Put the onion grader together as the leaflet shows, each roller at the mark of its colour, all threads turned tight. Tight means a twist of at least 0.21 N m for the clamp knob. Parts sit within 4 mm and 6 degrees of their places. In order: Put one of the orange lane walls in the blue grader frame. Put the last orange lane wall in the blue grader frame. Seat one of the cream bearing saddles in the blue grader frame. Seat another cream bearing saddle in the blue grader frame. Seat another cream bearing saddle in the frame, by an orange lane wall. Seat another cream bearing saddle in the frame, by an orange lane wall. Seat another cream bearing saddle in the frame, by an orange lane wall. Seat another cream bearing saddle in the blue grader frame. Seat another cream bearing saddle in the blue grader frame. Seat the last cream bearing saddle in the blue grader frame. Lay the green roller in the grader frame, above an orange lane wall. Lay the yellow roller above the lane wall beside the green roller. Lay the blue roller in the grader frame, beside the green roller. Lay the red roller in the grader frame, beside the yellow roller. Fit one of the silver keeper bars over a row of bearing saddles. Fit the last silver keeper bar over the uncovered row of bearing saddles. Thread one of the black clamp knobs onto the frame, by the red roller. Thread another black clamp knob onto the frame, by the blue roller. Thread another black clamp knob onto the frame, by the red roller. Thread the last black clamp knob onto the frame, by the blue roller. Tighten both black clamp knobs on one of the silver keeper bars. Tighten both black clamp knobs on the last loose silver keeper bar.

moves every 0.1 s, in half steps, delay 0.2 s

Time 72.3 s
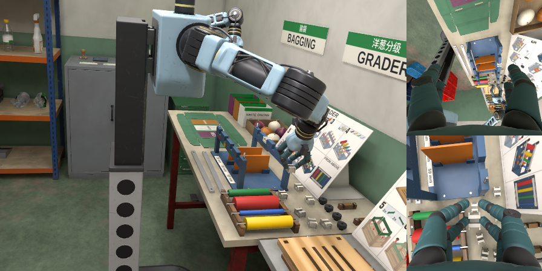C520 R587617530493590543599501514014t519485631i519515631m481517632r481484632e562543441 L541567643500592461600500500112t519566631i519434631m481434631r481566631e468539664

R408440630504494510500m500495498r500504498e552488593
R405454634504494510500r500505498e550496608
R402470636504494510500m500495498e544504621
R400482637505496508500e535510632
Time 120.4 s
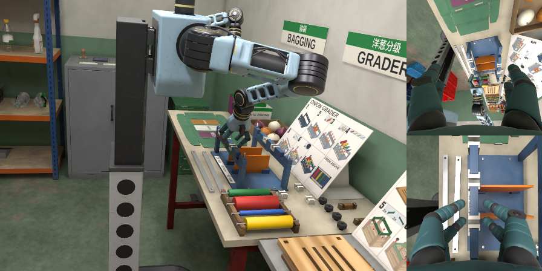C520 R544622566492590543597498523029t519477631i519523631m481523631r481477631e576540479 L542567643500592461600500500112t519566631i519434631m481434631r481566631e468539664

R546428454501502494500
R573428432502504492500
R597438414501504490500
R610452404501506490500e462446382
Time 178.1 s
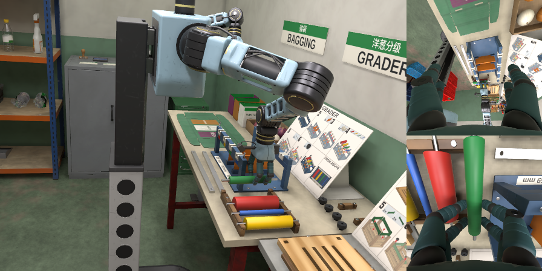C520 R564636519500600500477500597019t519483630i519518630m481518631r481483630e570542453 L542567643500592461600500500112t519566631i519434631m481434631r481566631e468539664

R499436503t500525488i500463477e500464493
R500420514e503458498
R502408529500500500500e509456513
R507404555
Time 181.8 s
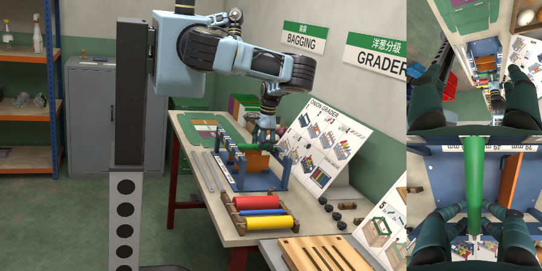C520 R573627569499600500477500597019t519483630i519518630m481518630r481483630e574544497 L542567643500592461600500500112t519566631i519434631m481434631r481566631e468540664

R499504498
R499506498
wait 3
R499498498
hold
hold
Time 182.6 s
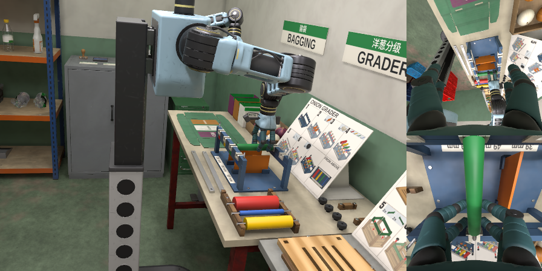C520 R573627569500600500477499597019t519483630i519518630m481518630r481483630e574544497 L541567643500592461600500500112t519566631i519434631m481434631r481566631e468539664

hold
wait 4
Rt500523490i500464477m500464478r500535479
Rt500511497i500481492m500481492r500518493
Rt500499500i500501500m500501500r500499500
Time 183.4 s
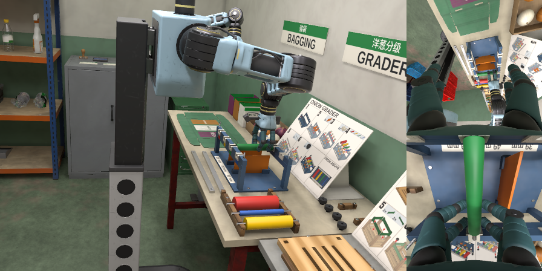C520 R573627569499600500477500597019t519483630i519518630m481518630r481483630e574544497 L542567643500592461600500500112t519566631i519434631m481434631r481566631e468540664

Rt500498500i500503500m500502500r500498500
Rt500496500i500504500m500504500r500496500
Rt500489500i500511500m500511500r500490500
Rt500488500i500511500m500512500r500488500
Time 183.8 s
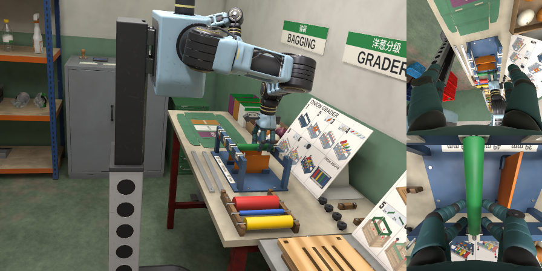C520 R573627569499600500477500597025t519479630i519521631m481520631r481479631e574544497 L542567643500592461600500500112t519566631i519434631m481434631r481566631e468540664

Rt500492500i500508500m500509500r500492500
Rm500504500
hold
hold
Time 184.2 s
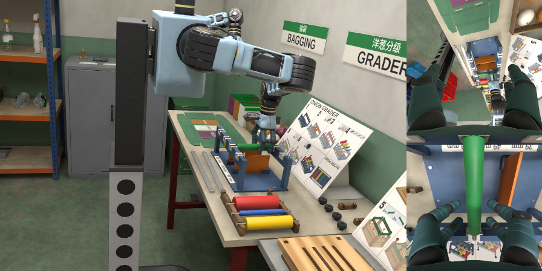C520 R573627569499600500477500597045t519469631i519531631m481531631r481469631e574544497 L542567643500592461600500500112t519566631i519434631m481434631r481566631e468540664

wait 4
R498486497
R498468494
R498454482
R497450466
R495456437503500501500
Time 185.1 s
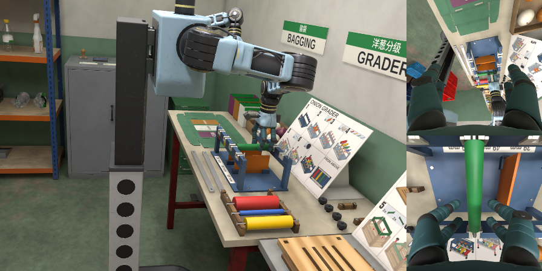C520 R573623568499600500477499597046t519469631i519531631m481531631r481469631e575542495 L542567643500592461600500500112t519566631i519434631m481434631r481566631e468540664

R494466404
R493480374504500502500e506474375
R492494353504500502500e494476361
R490508343504500502500
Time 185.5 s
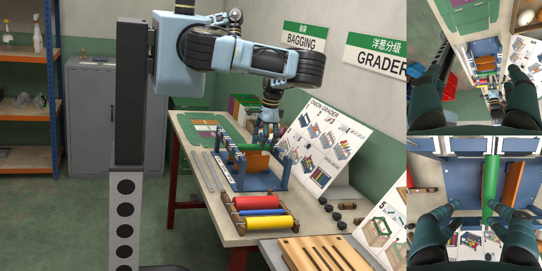C520 R572617552499600503477497597046t519469631i519531631m481531631r481469631e577538481 L542567643500592461600500500112t519566631i519434631m481434631r481566631e468540664

R489516338504500502500
R489524338504500502500
R489530338504502502500
R488536339504502502500e415502360
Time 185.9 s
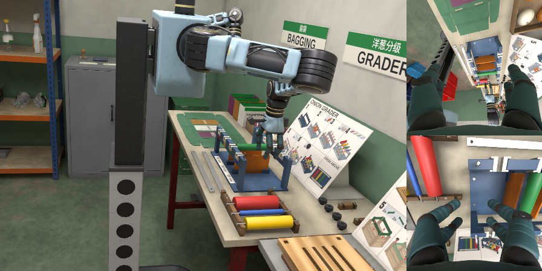C520 R571619529499600506477494597046t519469631i519531631m481531631r481469631e571536455 L542567643500592461600500500112t519566631i519434631m481434631r481566631e468540664

R488540339504500502500e401498367
R488546344504500502500e388510380
R488552347504500502500e378518395
R488558351
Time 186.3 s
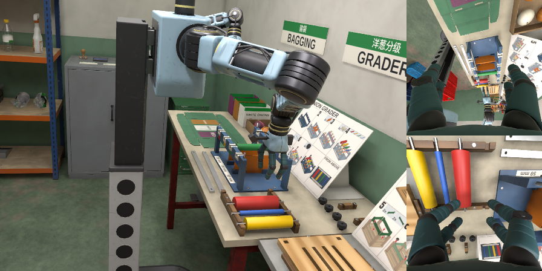C520 R570625504498600509477491597046t519469631i519531631m481531631r481469631e555536432 L542567643500592461600500500112t519566631i519434631m481434631r481566631e468540664

R490562362503500501500
R491562389
R493560422
R496546453
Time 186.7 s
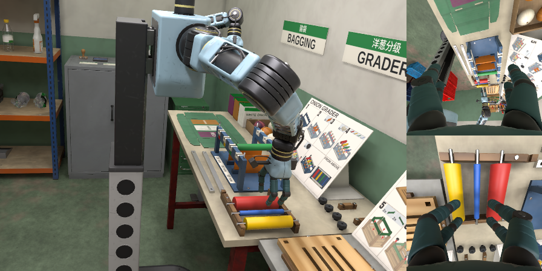C520 R568635481497599511477488597046t519469631i519531631m481531631r481469631e538538420 L541567643500592461600500500112t519566631i519434631m481434631r481566631e468539664

hold
hold
hold
hold
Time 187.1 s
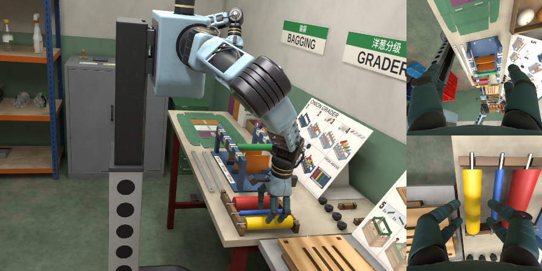C520 R568641475497599511477488597046t519469631i519531631m481531631r481469631e536539419 L542567643500592461600500500112t519566631i519434631m481434631r481566631e468539664

hold
hold
R498500501
R499500503
hold
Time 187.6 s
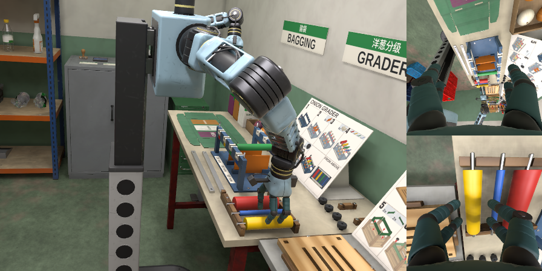C520 R568641475497599511477489597046t519469631i519531631m481531631r481469631e536539419 L542567643500592461600500500112t519566631i519434631m481434631r481566631e468539664

hold
hold
R497516499
R498532501503502501500
R500542500
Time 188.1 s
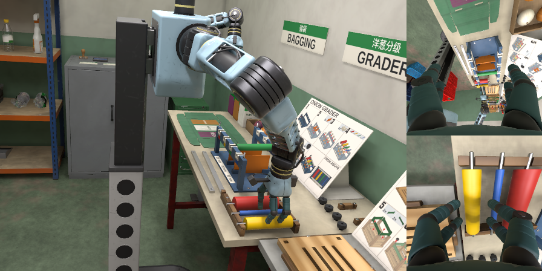C520 R568642476497599511477489597046t519469631i519531631m481531631r481469631e537539420 L542567643500592461600500500112t519566631i519434631m481434631r481566631e468539664

R499540498
R499528498
hold
hold
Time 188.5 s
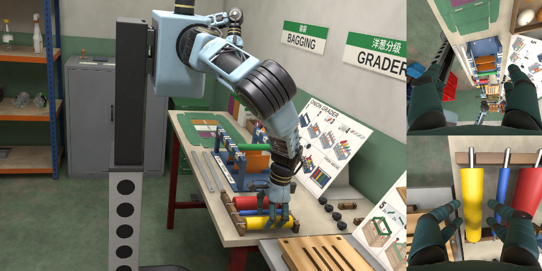C520 R568648476497599512478487597046t519469631i519531631m481531631r481469631e541541422 L542567643500592461600500500112t519566631i519434631m481434631r481566631e468539664

hold
R497500499
hold
Rt500504500i500496500m500495500r500504500
hold
Rt500504500i500496500r500504500
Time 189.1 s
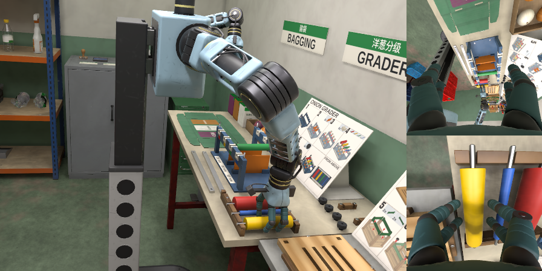C520 R568649476497599512478488597045t519469631i519531631m481531631r481469631e541541422 L542567643500592461600500500112t519566631i519434631m481434631r481566631e468539664

Rt500504500i500496500m500495500r500504500
Rt500504500i500496500m500496500r500504500
Rt500504500i500496500m500496500r500504500
Rt500499500i500496500m500501500r500501500
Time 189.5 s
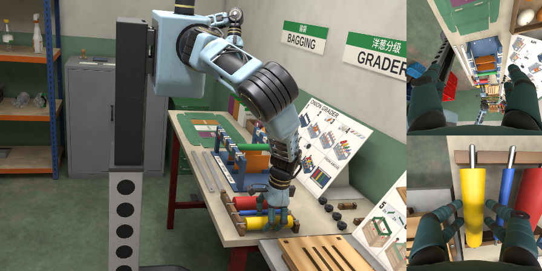C520 R568649476497599512478487597035t519475631i519526631m481525631r481474631e541541422 L542567643500592461600500500112t519566631i519434631m481434631r481566631e468539664

Rt500504499i500493498m500492498r500507498
Rt500515495i500478492m500476491r500523492
Rt500525490i500465483m500463482r500536483
Rt500527488i500462480m500462479r500539479
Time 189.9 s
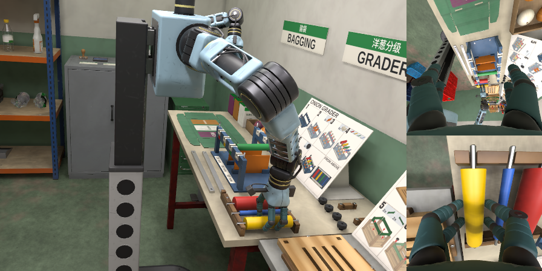C520 R568649476497599512478487597032t519475631i519524631m481524631r481475631e541541422 L542567643500592461600500500112t519566631i519434631m481434631r481566631e468539664

Rt500526489i500463480
hold
Rt500525490r500538480
R499492498
R499480498
R498460501
R497438507
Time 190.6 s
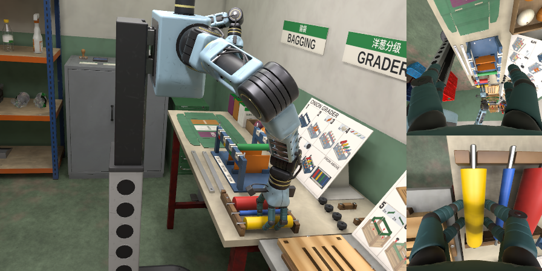C520 R568648476497599512478487597029t519477630i519522630m481522630r481477630e540541421 L542567643500592461600500500112t519566631i519434631m481434631r481566631e468539664

R496412519
R495386541499498498500
R492376569497498499500
R491378598
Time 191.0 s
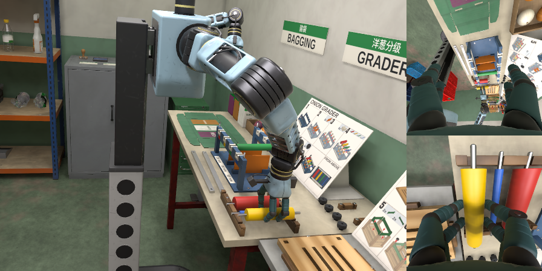C520 R568638477497599512478488597029t519477630i519522630m481522630r481477630e535538418 L542567643500592461600500500112t519566631i519434631m481434631r481566631e468539664

R489392621496500500500
R488408638494500499500
R488424648e629490594
R485438654496500498500e634486616
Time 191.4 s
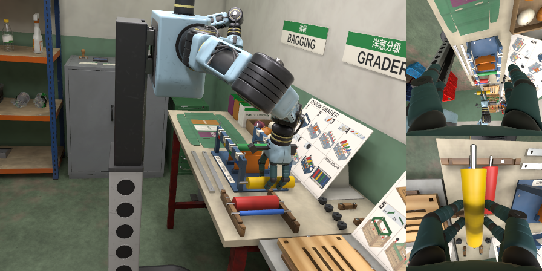C520 R567619493497599510478490597029t519477630i519522630m481522630r481477630e544537423 L541567643500592461600500500112t519566631i519434631m481434631r481566631e468539664

R485450659496500498500e628488641
R483462663496500498500e614494660
R483470667497500499500e594498673
R484478669497500499500e572498680
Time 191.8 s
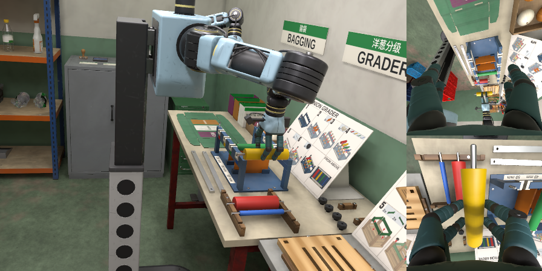C520 R565609519499600506478494597029t519477630i519522630m481522630r481477630e566535445 L542567643500592461600500500112t519566631i519434631m481434631r481566631e468540664

R484488669497500499500
R484496669499498498500
R483504667499498498500
R483514667499500498500
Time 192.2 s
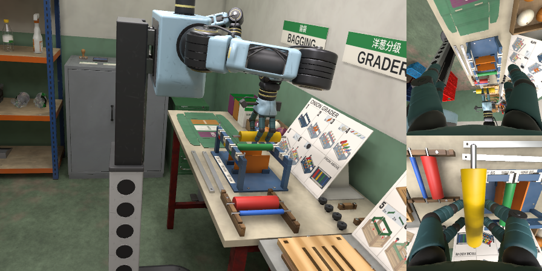C520 R563606550499600502477498597029t519477630i519522630m481522630r481477630e576535475 L542567643500592461600500500112t519566631i519434631m481434631r481566631e468540664

R484528657498500497500e470528661
R486542642e458532646
R490550611501500497500e456532616
R493552571e464532578
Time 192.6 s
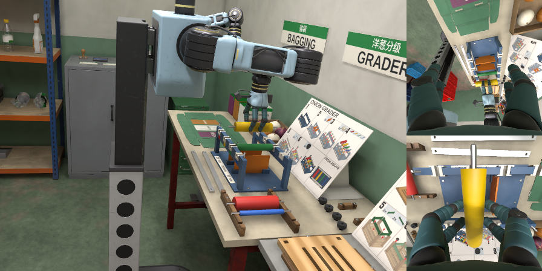C520 R561609574499600500477500597029t519477630i519522630m481522630r481477630e573540502 L542567643500592461600500500112t519566631i519434631m481434631r481566631e468539664

R498544537e476526544
R501530513e488514522
R502516503502500499500e493508512
hold
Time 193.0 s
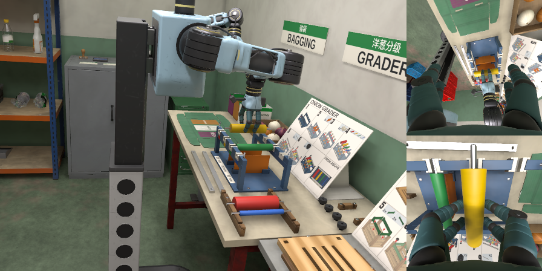C520 R560617586500600499477501597029t519477630i519522630m481522630r481477630e568544512 L541567644500592461600500500112t519566631i519434631m481434631r481566631e468539664

hold
hold
hold
hold
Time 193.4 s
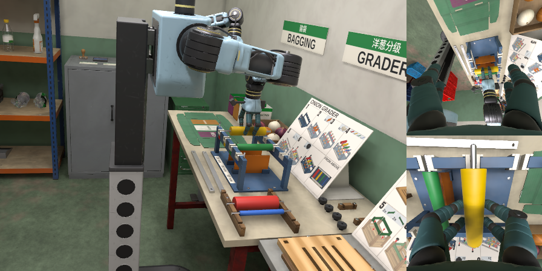C520 R561618587500600500477500597029t519477630i519522630m481522630r481477630e568544513 L542567643500592461600500500112t519566631i519434631m481434631r481566631e468540664

hold
hold
hold
R498498494
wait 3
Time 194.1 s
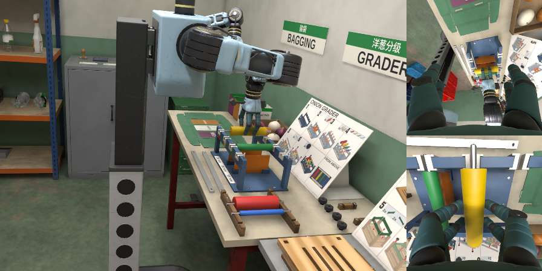C520 R561618587500600500477500597029t519477630i519522630m481522630r481477630e568544512 L542567643500592461600500500112t519566631i519434631m481434631r481566631e468540664

hold
R499504498
R502510499501498497500
R503512498
R501512497
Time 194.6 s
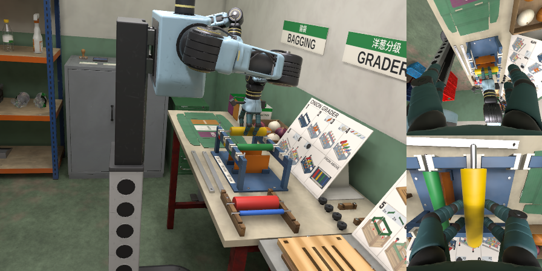C520 R561619586500600500477500597029t519477630i519522630m481522630r481477630e568545512 L542567643500592461600500500112t519566631i519434631m481434631r481566631e468540664

R501508497
hold
hold
hold
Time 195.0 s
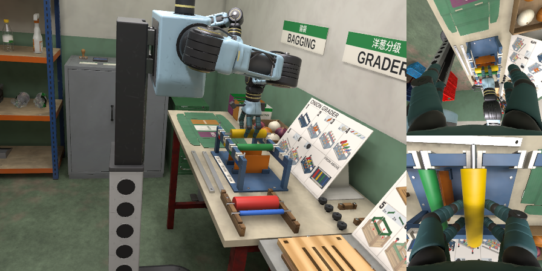C520 R561621586501600500476500597029t519477630i519522630m481522630r481477630e568546513 L542567643500592461600500500112t519566631i519434631m481434631r481566631e468540664

R498510497
R498522497
R498532497
R498532497
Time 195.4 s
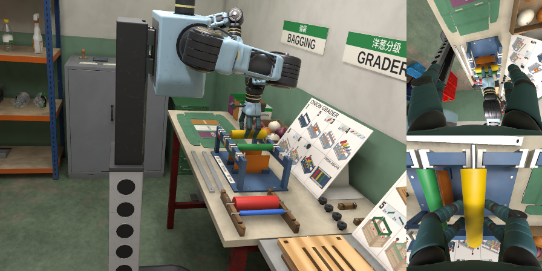C520 R561623586501600500476501597029t519477630i519522630m481522630r481477630e568546513 L542567643500592461600500500112t519566631i519434631m481434631r481566631e468540664

hold
R498510497
hold
hold
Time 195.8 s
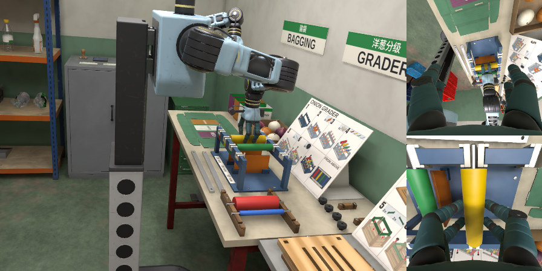C520 R561627586501600500476500597029t519477630i519522630m481522630r481477630e567549513 L542567643500592461600500500112t519566631i519434631m481434631r481566631e468539664

hold
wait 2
Rt500519493i500469485m500468485r500532485
R499500498t500508498i500487496m500487496r500513496
Rt500499500i500501500m500501500r500499500
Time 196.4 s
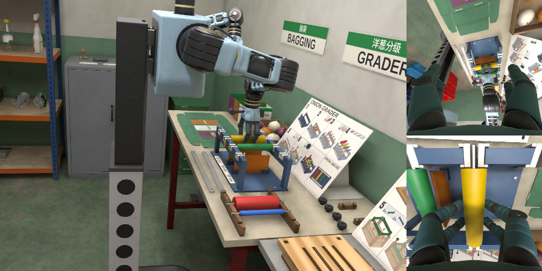C520 R561627586501600500477500597029t519477630i519523630m481522630r481477630e567549513 L542567643500592461600500500112t519566631i519434631m481434631r481566631e468539664

Rt500497500i500503500m500503500r500497500
Rt500495500i500504500m500504500r500495500
Rt500494500i500506500m500506500r500494500
hold
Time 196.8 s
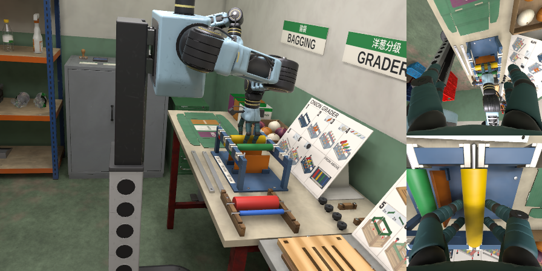C520 R561627586501600500476500597036t519474630i519526631m481526631r481474631e567549513 L542567643500592461600500500112t519566631i519434631m481434631r481566631e468539664

R498498497t500497501
hold
hold
hold
hold
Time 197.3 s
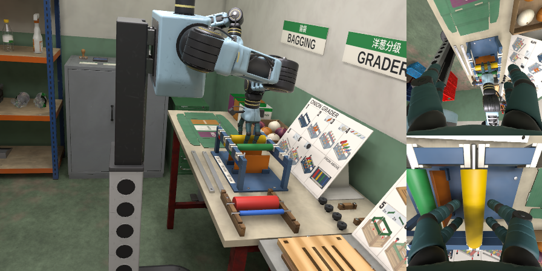C520 R561627586501600500476500597045t519469631i519531630m481530631r481469631e567549513 L542567643500592461600500500112t519566631i519434631m481434631r481566631e468539664

R499496498
R498482497
R500462496
R500442481503500501500
R501430464e528460458
R503430427507500503500e541458419
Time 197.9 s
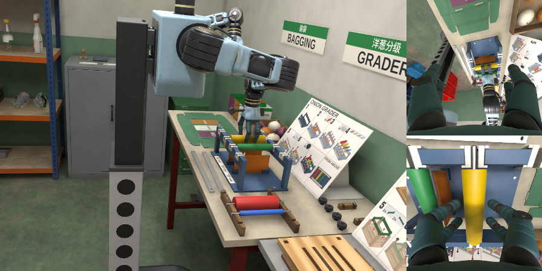C520 R561624586501600500476500597045t519469631i519531630m481530631r481469631e568547512 L542567643500592461600500500112t519566631i519434631m481434631r481566631e468539664

R507436391509500504500e546456383
R508450357512500504500
R510466337513500506500
R508482327513500506500
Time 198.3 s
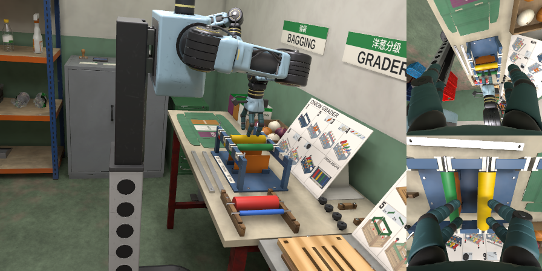C520 R562613574501600505476496597045t519469631i519531630m481530631r481469631e575540494 L541568643500592461600500500112t519566631i519434631m481434631r481566631e468540664

R507496325513500506500e480486302
R506508323513500506500
R504516324513502506500
R505526326514502507500
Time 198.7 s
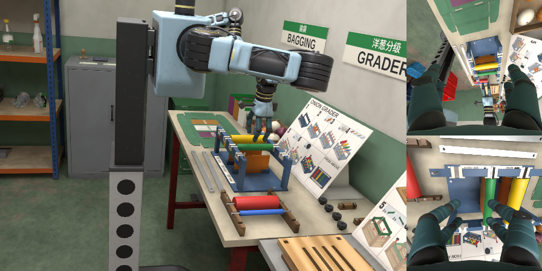C520 R564610547498599513477487596045t519469631i519531630m481530631r481469631e574537461 L542567643500592461600500500112t519566631i519434631m481434631r481566631e468540664

R505534326516500506500
R505544329515500505500
R505554333515500505500
R502570340513500506500
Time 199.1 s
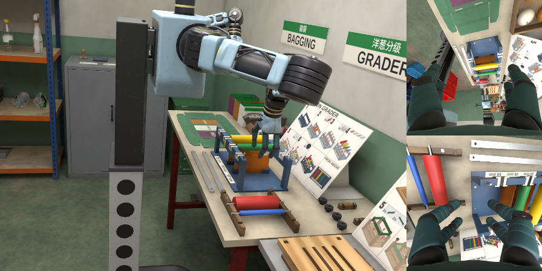C520 R566614519495597523478477595045t519469631i519531630m481530631r481469631e554538431 L542567643500592461600500500112t519566631i519434631m481434631r481566631e468540664

R502584351512500504500
R500596381511500502500
R497604414508502502500
R495598451
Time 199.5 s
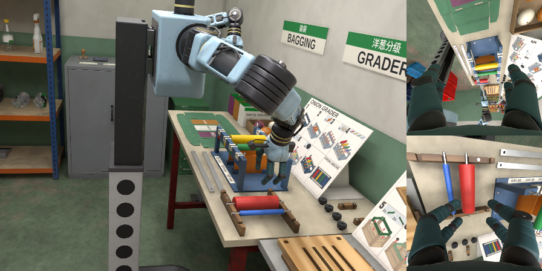C520 R566628491492594532478467592045t519469631i519531630m481530631r481469631e534538418 L541567643500592461600500500112t519566631i519434631m481434631r481566631e468539664

R494584480503500501500
R493554497
hold
hold
